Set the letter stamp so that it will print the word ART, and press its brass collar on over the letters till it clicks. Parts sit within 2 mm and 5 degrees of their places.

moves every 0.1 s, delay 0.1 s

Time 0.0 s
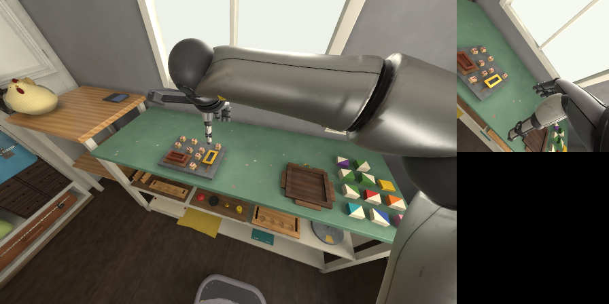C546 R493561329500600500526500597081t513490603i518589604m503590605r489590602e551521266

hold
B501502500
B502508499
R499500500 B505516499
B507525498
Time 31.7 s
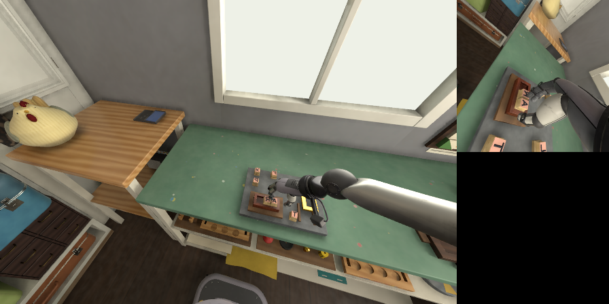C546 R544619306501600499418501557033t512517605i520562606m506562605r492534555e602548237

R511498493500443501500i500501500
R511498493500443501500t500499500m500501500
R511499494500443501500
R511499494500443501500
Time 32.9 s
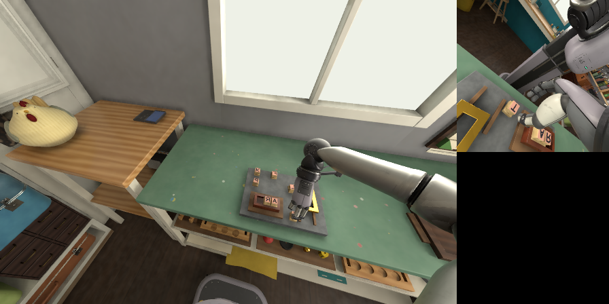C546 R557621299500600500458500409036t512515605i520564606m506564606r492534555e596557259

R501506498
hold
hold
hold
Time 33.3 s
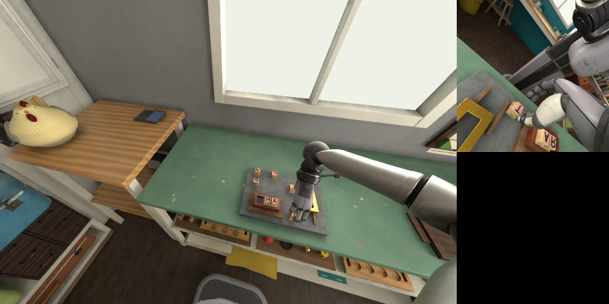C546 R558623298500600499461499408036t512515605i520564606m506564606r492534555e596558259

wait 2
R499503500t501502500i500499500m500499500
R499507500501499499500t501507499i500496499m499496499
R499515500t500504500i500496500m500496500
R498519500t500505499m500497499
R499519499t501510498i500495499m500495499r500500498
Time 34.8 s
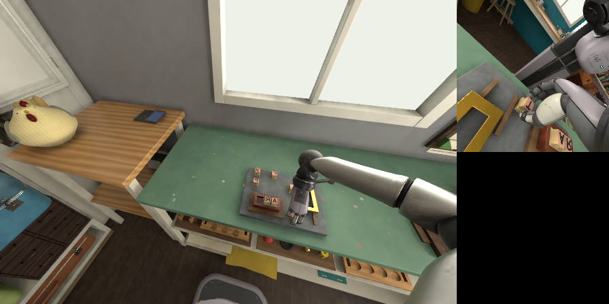C546 R558631299501600500461500408022t513522604i520556605m505556605r492534556e595561261

Rt500505499i500497499m500498499r500500499
Rt501512497i499495498m500495498r500500497
R499499499t502517495i499493498m499493497
R499495499t502516495i499493498
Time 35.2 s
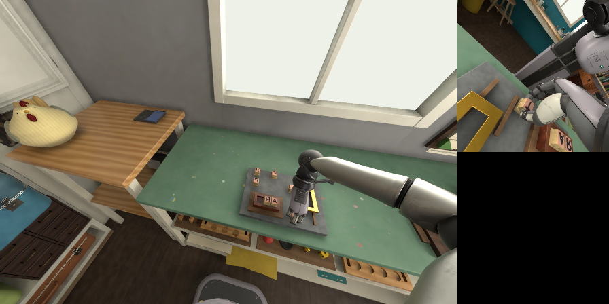C546 R558631299501600500461500408018t512523604i520554605m506555605r492534555e595561261

R499489499t502516495i499491498m499491497r500500498
R499475500i499490497r500500498
R499463500r500500498
R499460500t501516495m500492497r500500498
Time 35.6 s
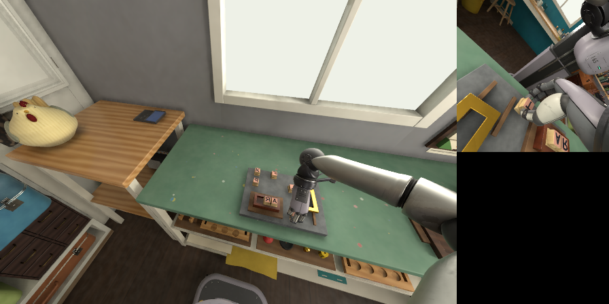C546 R558628298501600500461500408017t513525604i520554605m505554605r492534552e595559260

R499466499
R499479499r500500498
hold
hold
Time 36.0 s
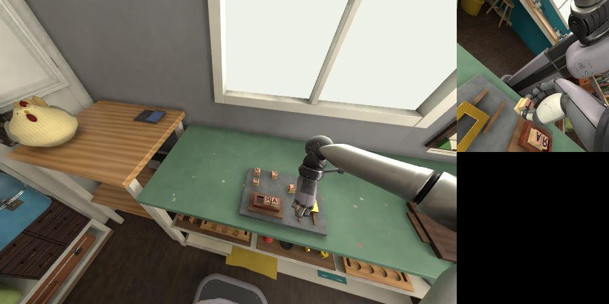C546 R558617299501600501461501408017t513524604i520554605m505554605r492534550e596555258

Rr500501499
R498499500
hold
R495499502500499500500r500501499
R488499505500498500500
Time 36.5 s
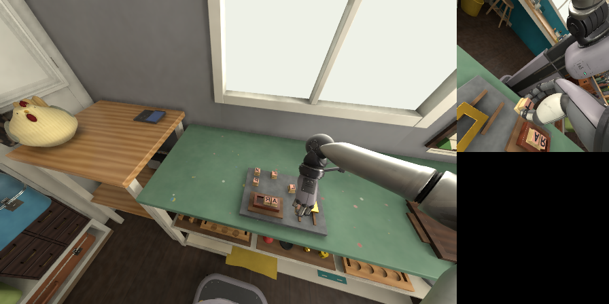C546 R558616298501600500461500408017t513524604i520554605m505554605r492535548e595554258

R475500511500497500500e487502519
R460500518500495500500
R449500523500493500500
R444500525500492500500
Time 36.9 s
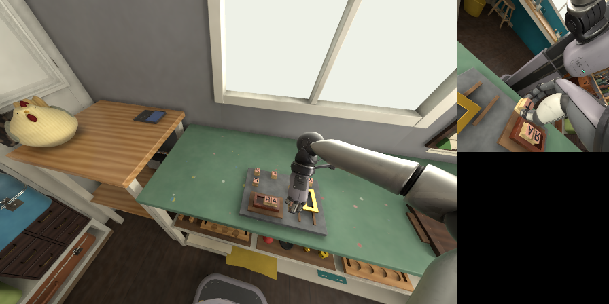C546 R551616302500600500464500407017t513524604i520554605m505554605r492536547e591555264

R448502523500493500500
R458506518500495500500
R471510512
R483514507
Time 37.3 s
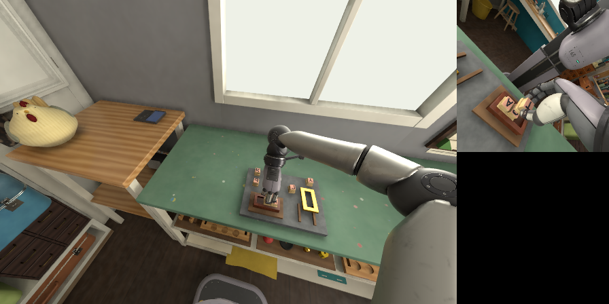C546 R535617310501600499472500404017t513524604i520554605m505554605r492536547e579555276

R492514503501499500500
R497511501
R498507500
R499504499
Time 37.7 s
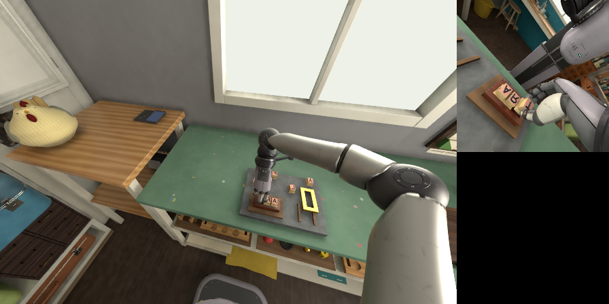C546 R530622312501600500474500403017t513524604i520554605m505554605r492536547e575557279

R499502499
hold
hold
hold
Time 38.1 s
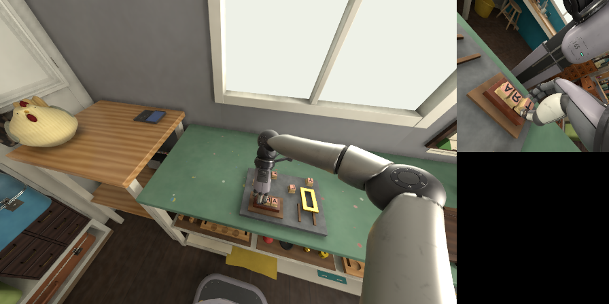C546 R530623312501600500474500403017t513524604i520554605m505554605r492536547e575558279

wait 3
R500500499500500501500
R500502499
R499504499
R499506499
R499507499
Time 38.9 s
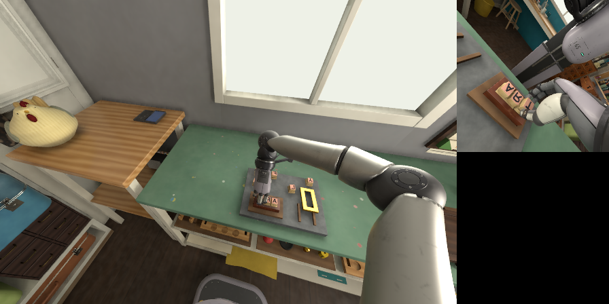C546 R530624312500600500474500403017t513524604i520554605m505554605r492536547e575558279

R499507500
R499506500
R499504500
hold
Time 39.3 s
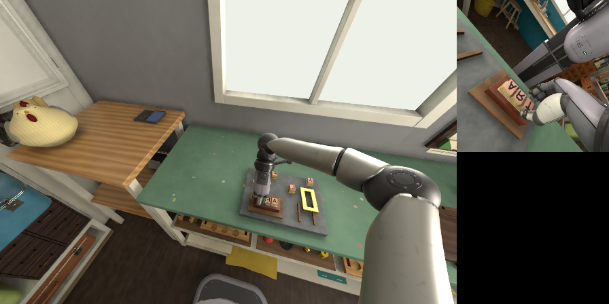C546 R530626312500600500474500403017t513524604i520554605m505554605r492536547e575559280

hold
Rt502513496i498493498m500494497
Rt501504499i499498499m500498499
Rt500499500i500501500m500501500
Rt500498500i501502500m500502500
Rt500497500i501503500m500503500
Rt500496500i500504500m500504500
Ri500504500m500504500r500499504
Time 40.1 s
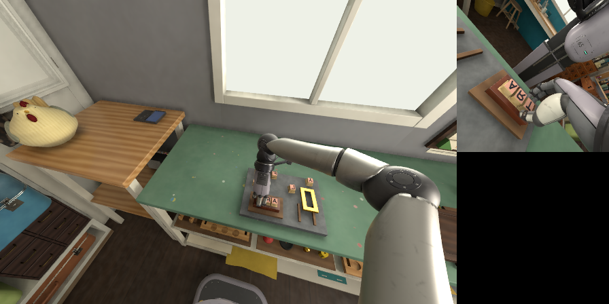C546 R530627312500600500474500403022t512522604i520556605m505556605r492536547e575560280

Rr500498505
Rr500498505
Rr500499504
Rr500500503
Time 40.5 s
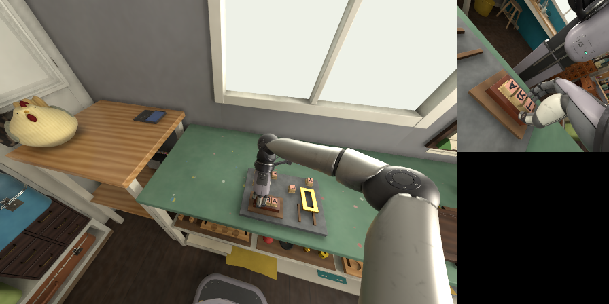C546 R530627312500600500474500403029t512519604i520560605m506560605r492534552e575560280

R499497499
R499495499
R500490499i499500500r500500501
R501486500500502500500t500497500i499503500m500503500e503496497
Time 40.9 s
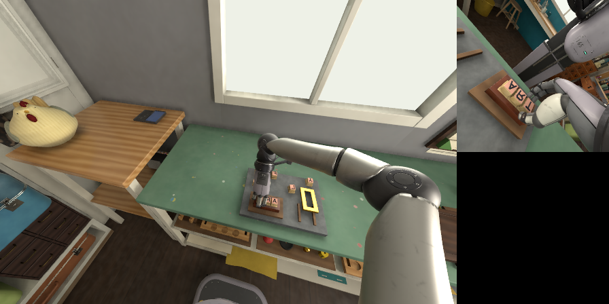C546 R530626312500600500474500403029t512519604i521560605m506560605r492534555e575559280

R508484500500509500500e511496492
R517484501499519499500t500496500i500504500m500504500e519496486
R530487502499532498500t500495500i500505500m500505500e529496478
R541491503499542498500i500503500m500503500e536498471
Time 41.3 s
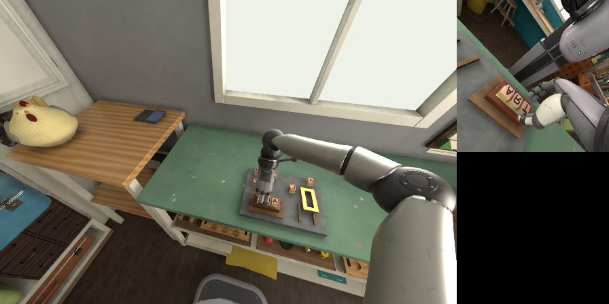C546 R533621312500600500465500406035t512516604i520563605m506563605r492534555e578558277

R548495504499549498500t500492500i500507500m500507500
R551497504498552498500t500497500i500503500m500503500
R552498504497554498500t500491500i500510500m500509500
R552498504497554499500t500497500i500503500m500503500
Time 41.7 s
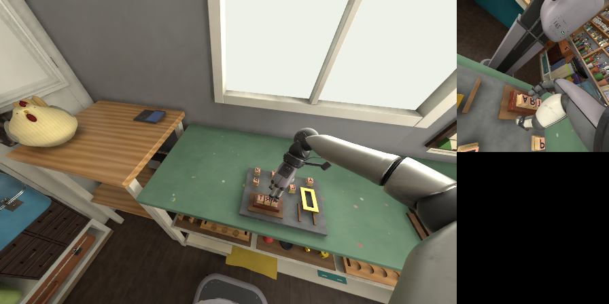C546 R548619313502600498422500437048t512509604i520569605m506569605r492534555e590557266

R552498504498554499500t501490500i500510500m500510500
R551499504498551499500t501496500i500503500m500504500
R545503503498543500500t500491500i500508500m500509500
R538507503498532500500t500494500
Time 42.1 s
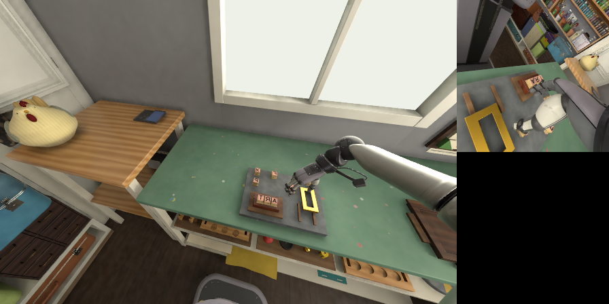C546 R566619315500600494400500495064t513501605i520578606m506578605r492534555e600557251

R526510502499519500500
R515510501
R506507501500503499500
R501504500
